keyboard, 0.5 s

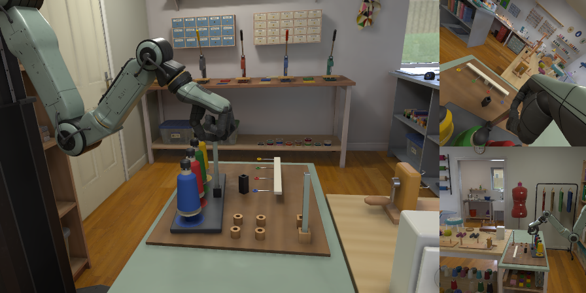R -21 245 770, 3 100 -1, 99 -3 -15, 0, tips 22 48 126, 26 61 128, 8 54 76, -14 51 68. Camera 1282, -1 31 95, 100 4 0

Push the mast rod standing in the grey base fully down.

> d10 r32 w6 e5 l1 z13 thumb -3 -32 10 index -6 34 9 middle 0 -1 9 ring 0 -3 10
